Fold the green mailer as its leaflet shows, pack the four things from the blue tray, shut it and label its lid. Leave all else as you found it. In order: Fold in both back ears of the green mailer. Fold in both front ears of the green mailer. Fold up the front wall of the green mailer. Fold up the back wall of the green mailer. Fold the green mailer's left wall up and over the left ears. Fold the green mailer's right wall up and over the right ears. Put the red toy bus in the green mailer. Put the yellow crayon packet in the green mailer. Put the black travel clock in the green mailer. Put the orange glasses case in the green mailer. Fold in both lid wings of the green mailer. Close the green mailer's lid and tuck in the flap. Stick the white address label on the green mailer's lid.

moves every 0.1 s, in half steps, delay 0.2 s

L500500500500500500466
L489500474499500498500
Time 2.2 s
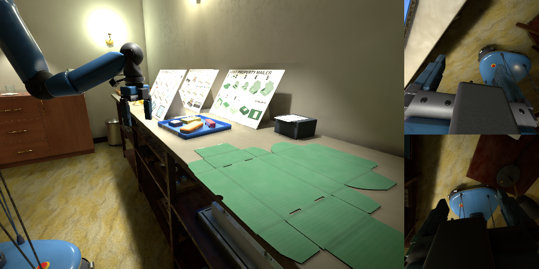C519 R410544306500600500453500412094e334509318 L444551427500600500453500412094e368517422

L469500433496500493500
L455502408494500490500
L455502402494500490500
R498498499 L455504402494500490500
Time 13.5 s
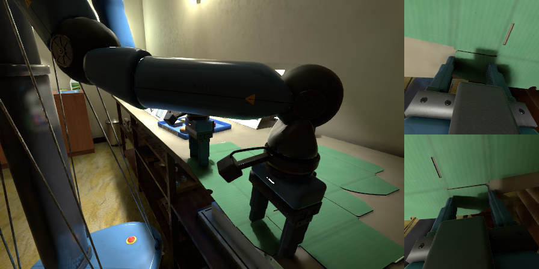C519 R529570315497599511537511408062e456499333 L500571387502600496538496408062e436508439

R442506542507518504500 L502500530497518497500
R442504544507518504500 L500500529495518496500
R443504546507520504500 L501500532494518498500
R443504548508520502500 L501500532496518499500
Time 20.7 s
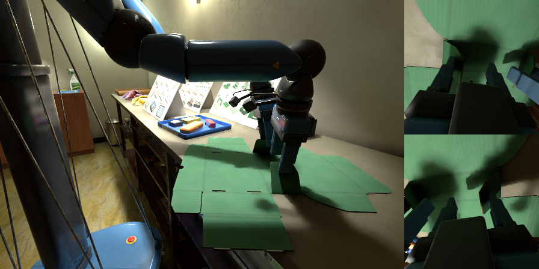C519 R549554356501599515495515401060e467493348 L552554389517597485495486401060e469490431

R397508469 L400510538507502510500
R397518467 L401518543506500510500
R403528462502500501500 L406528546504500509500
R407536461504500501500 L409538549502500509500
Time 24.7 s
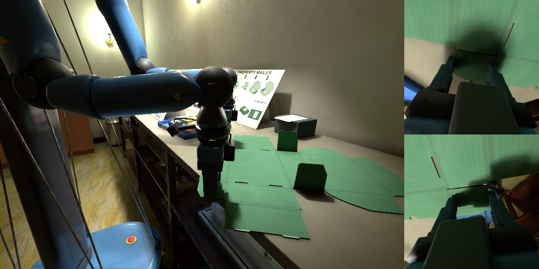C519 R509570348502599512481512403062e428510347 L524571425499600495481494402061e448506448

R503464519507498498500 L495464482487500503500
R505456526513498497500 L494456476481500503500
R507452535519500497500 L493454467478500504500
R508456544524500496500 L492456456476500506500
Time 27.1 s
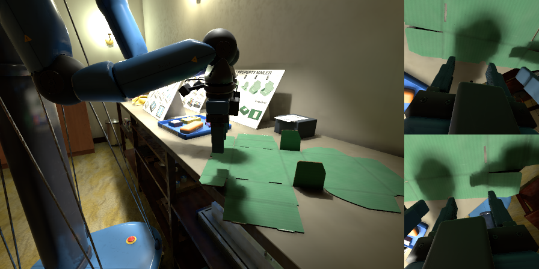C519 R513550368507599512481513403060e429510351 L521550403499600491478491403060e448504441

R475496485483502470500 L493494494510530488500
R477498487486502469500 L495496495509528490500
R481502486486502467500 L496496493509528490500
R482506489488502468500 L495496495510528488500
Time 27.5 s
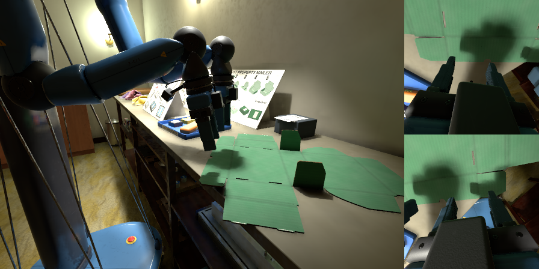C519 R508549365529596499481504402060e413512349 L519549402507600498456501410060e446505440

R484506491491502466500 L495496495510528488500
R486506492491500466500 L496496493510528488500
R486508492493500467500 L496496493510528488500
R486510492493500465500 L495496495509528490500
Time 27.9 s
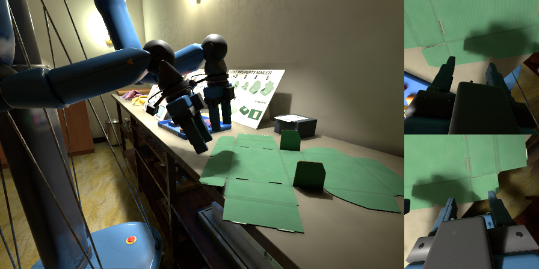C519 R504550363549587491480501402060e400511345 L519548401514599502441510420060e443506440

R486510492493500465500 L495496495509528490500
R488510492493500465500 L495496495510528488500
R489508495495500474500 L497498495508520492500
L499498498503510497500
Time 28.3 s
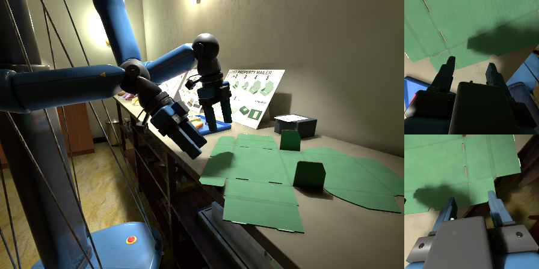C519 R501552361572568485480500402060e385507336 L518547400524597505425522438060e438508440

L502498501501502498500
hold
hold
hold
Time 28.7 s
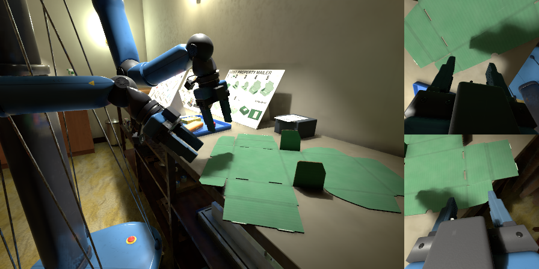C519 R500553360577562484480500402060e383507335 L517547399528596506422526444060e437508440

R503482497504498507500 L500482506497494503500
R505468495506498514500 L504468516494488507500
R510480493510500524500 L511484528492482508500
R513500491512498532500 L512510537490474512500
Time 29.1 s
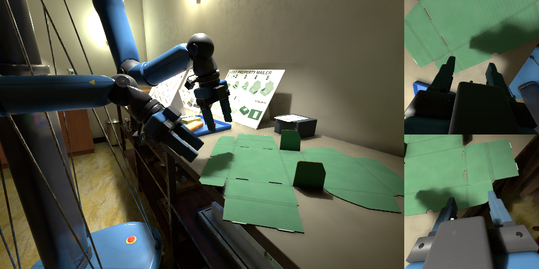C519 R500551360576564486481501402060e383507336 L517546400527596506422525442060e438508440

R515510492513498535500 L513524543490472514500
R515512492515498533500 L515526544487472515500
R513514491515498533500 L513526541488470513500
R512514489513498535500 L513524541488470513500
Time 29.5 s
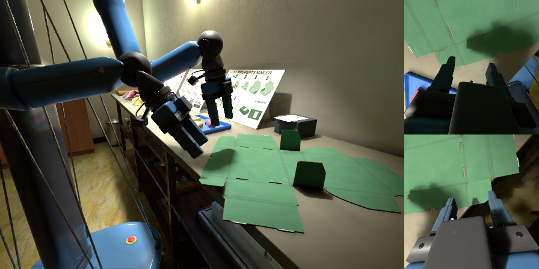C519 R503550358561579493481505402060e390509343 L520546407518598503432514428060e441507442

R512514489513498535500 L513524541488472513500
R513514491513498535500 L513524541488472513500
R515514492513498535500 L513526541488472513500
R515514490513498535500 L513526541488470513500
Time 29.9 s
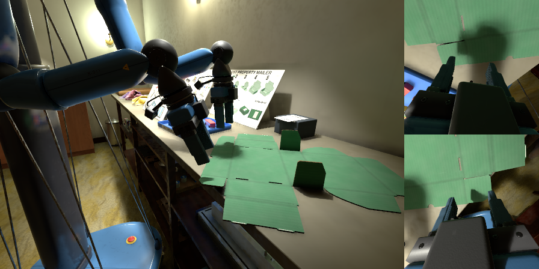C519 R506553356535593505481512403060e409512348 L523552417506600495452499413060e446506446

R513514489513498535500 L513524541488470513500
R511512491514498533500 L512520537488474511500
R506506493509500519500 L508512523494484507500
L502504509
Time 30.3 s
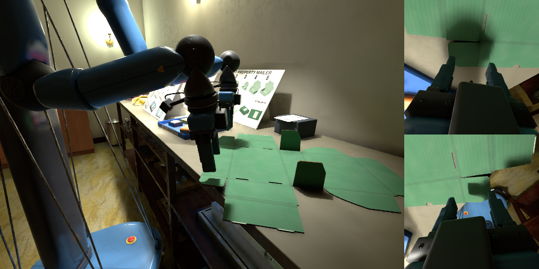C519 R509557354510598515479517404060e426511348 L527558426498599486473486405060e450505450

R498500499 L498498499500500500500
L498498499
hold
L500500500
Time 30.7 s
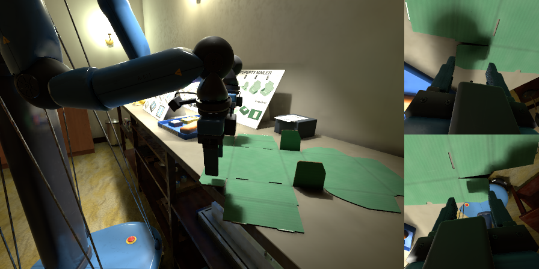C519 R510557353505598518477519404060e428511347 L527559428496599484478484404060e450505450

hold
R502500501
R502502501
hold
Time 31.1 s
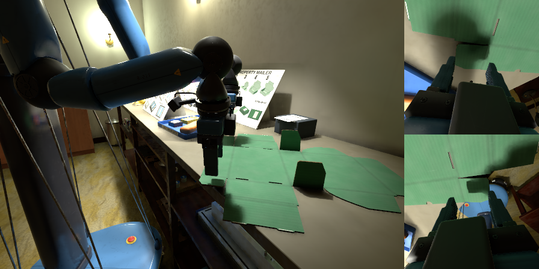C519 R510557353505598518477519404060e428511347 L527559428496599484478484404060e450505450

hold
hold
R499510498496500501500 L501512502502500499500
R497522495493500502500 L503526503506500500500
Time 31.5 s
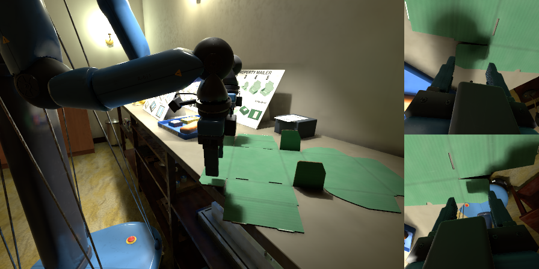C519 R510558353505598518477519404060e428511347 L527559428496599484478484404060e450505450

R498526493495500503500 L501528502506500500500
R500524494496500501500 L501524502507500498500
R499518496 L501520504
R499514498 L501514504504500499500
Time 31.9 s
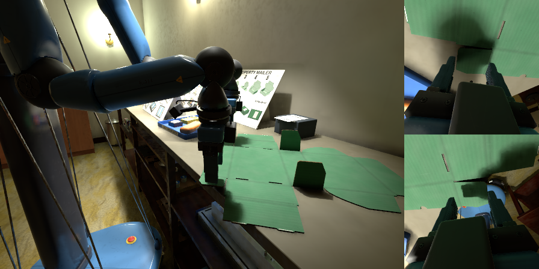C519 R510563352503599514477514404060e428511348 L528565429497599489477488403060e451505450

R499512496 L501512502
R499510498 L500512500502500499500
R499508502 L499508498
R500504506 L498504493
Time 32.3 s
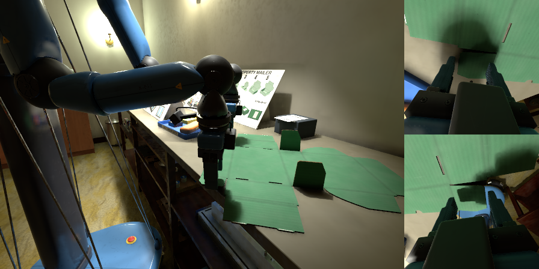C519 R509566351503599514477514404060e428511347 L528568430498600491477491403060e451505449

R502502509 L498500491
R502500509 L498500491
R502500509 L498500493
R503498511 L497498489
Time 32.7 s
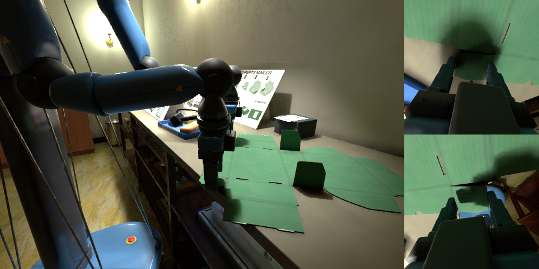C519 R510567353503599513477514404061e428511348 L528568428498600492477491403061e450505449

R503480518506500500500 L496482486493500502500
R505458526513500497500 L493462479484502504500
R509452536520498495500 L492452469477502506500
R510456544523498494500 L491450460473500507500
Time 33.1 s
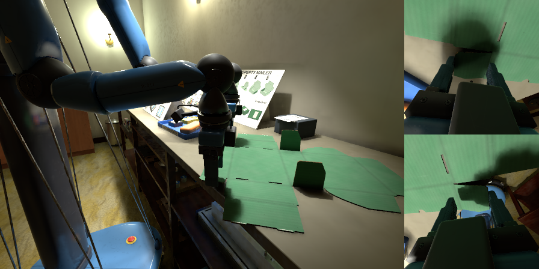C519 R510563354503599514477515404062e428510348 L527565427498599490478490403062e450505449

R511458549524500494500 L490452454473500507500
R512464553524500494500 L488458449474500505500
R513478556520500495500 L487470442478500504500
R513492558513500497500 L486484440482500503500
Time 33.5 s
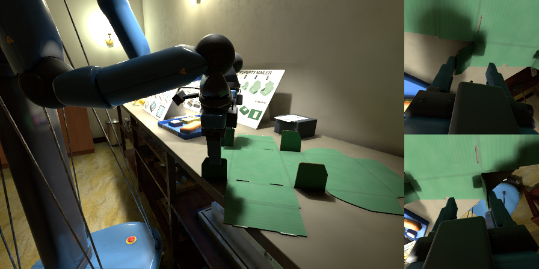C519 R513553365508595532479533408060e429510348 L525554417493595470478469407060e451505449

R510516553502500501500 L487508442493500502500
R509538542494500500500 L488534453504500499500
R507552527489500501500 L493550467509500498500
R504558514489500503500 L496558478511500497500
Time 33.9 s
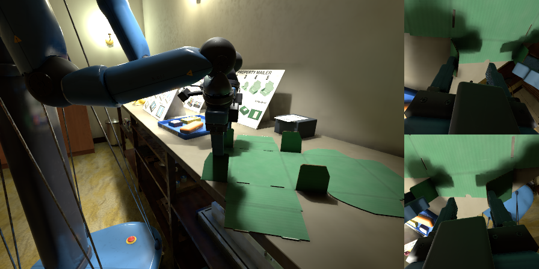C519 R515554375508593535479536409060e431510349 L522554406492593465479464409060e450505447

R501550504489500503500 L498554491513500497500
R499538498489500501500 L498544501511500497500
R499522496 L499526504
R499504498498500501500 L499508504502500499500
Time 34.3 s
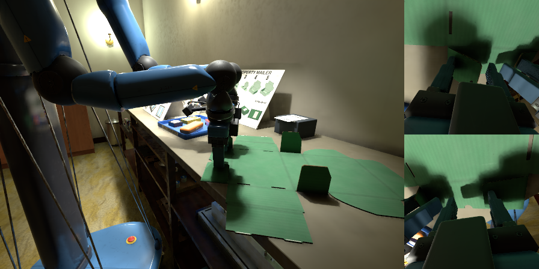C519 R516566378506596526478527406059e433509351 L522566402494596474478473406060e450504444

R498474493493500502500 L500472506506500500500
R497440489489500503500 L504438509513500499500
R495420480487500503500 L505420518519500497500
R491424473485502502500 L505424526523502494500
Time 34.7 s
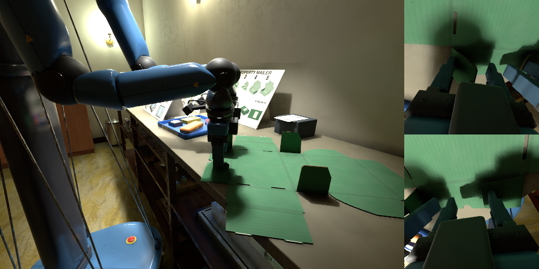C519 R515563377505597522478522405060e433509352 L522563404495597478478477405060e449505444

R484452475482502491500 L501450517519512491500
R478480481481502478500 L497480503513522491500
R473494484481502472500 L495494496509528490500
R475496485482502470500 L495496495510530488500
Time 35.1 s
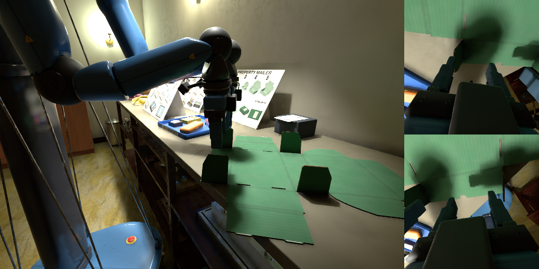C519 R513550372510599509478511403060e433509352 L522550407500600492471492405060e450504442

R477498485483502470500 L494496492510528488500
R479500488483502470500 L495496495510528488500
R480502488486502469500 L495496495510528488500
R484504489488502468500 L495496495509528490500
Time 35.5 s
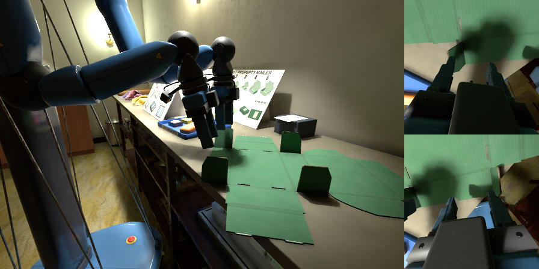C519 R508549369532595496478503403060e417512350 L521549406507600498451502413060e447505441

R484506491491500466500 L496496493509528490500
R486508492491500466500 L495494495508528488500
R486510492491500466500 L495496495508528488500
R485510494493500465500 L495496495510528488500
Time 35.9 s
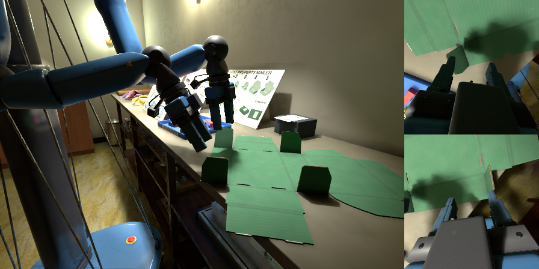C519 R504550367554583487477500403060e401511344 L521548404516599502434512426060e443506441

R487510494493500465500 L495496495510528488500
R487510494492500469500 L495496495507526490500
R492506498495500480500 L497498495506514493500
L501500498502504499500
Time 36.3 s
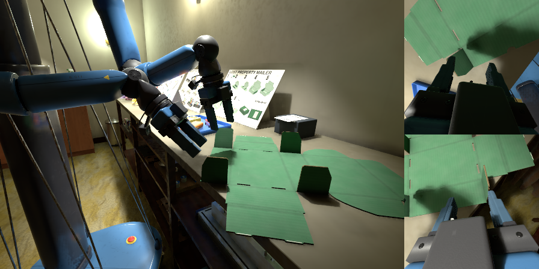C519 R501553365573566482477500403060e390509336 L519548403525597504421523443060e439508442

R500500500
hold
hold
hold
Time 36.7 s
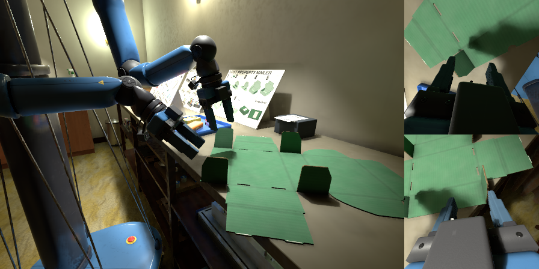C519 R501553365577561482477500403060e388508334 L519548403527596505419526447060e437508442

R499498498
R499498498
R498498499
hold
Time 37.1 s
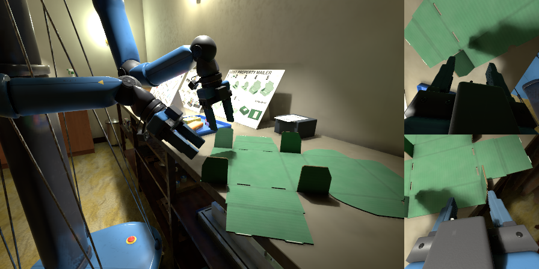C519 R500553365577561482477500403060e388508334 L519547403527596505419525447060e437508442

hold
R501500490500498500470 L502500509492482508500
R500502479 L505500518483464516500
R501502475500496500500 L509500521482458520500
R502502478 L509502519482458520500
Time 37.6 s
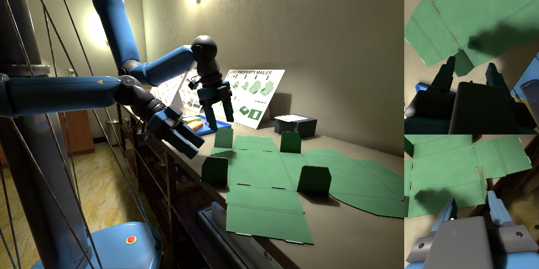C519 R500553364577561482477500403060e387508334 L519548404524597504422522442060e438508442

R502502478500498500500 L507502519482458520500
R504504480500498500500 L507500521482458520500
R510508486 L507500521482458520500
R516512494 L507502521482460520500
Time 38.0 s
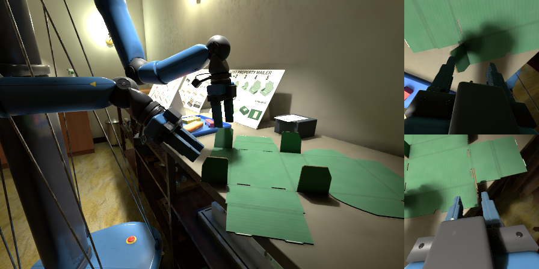C519 R501553359577562484479500402030e383507335 L521548408510599496443502418060e444506443

R518514497 L507510519482462518500
R518516497 L506520514483468516500
R519514497 L504530507485482510500
R518512497 L501534502488494505500
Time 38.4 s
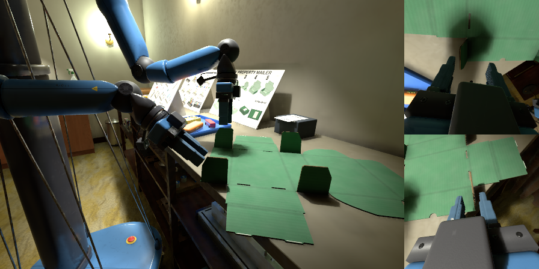C519 R504556357577562484480500402030e385508339 L523550413497598481475481405060e449505446

R509506496 L500524500
R502502499
hold
hold
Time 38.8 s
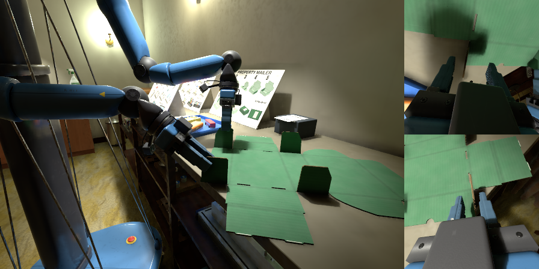C519 R507559356577561484480500402030e387508340 L524555413494596474481474405060e449505448

R500500500500500500470
hold
hold
hold
hold
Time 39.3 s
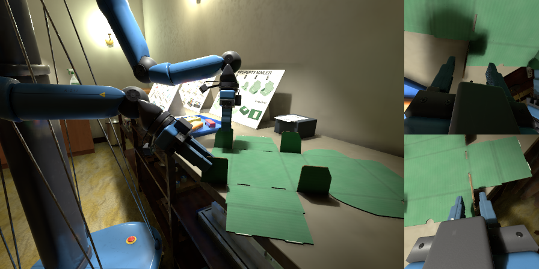C519 R507559356577562484480500402030e387508340 L523555413494597475481474405060e449505448

hold
hold
hold
L499498498498500499500
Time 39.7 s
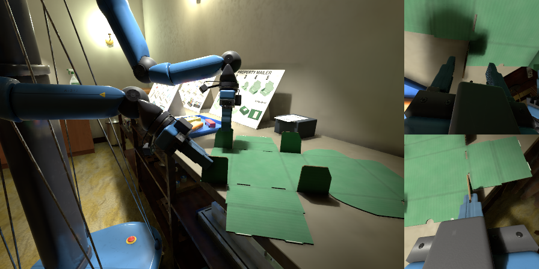C519 R507559356577561484480500402002e387508340 L523555413495597475481474405060e449505448

L494486477489500501500
L490476456482500503500
L489482443482500503500
L490496441489500503500
L489518449498500501500
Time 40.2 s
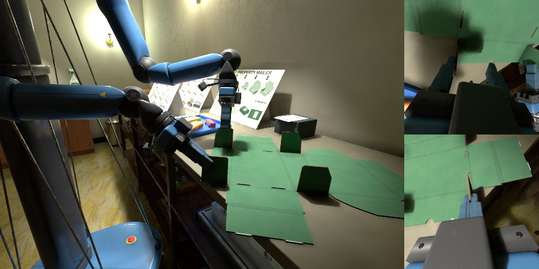C519 R507559356577561484480500402002e387508340 L522552405493593465481464409060e449505447

L493536459504500499500
L495552474511500497500
L497558489514500496500
L499550498513500497500
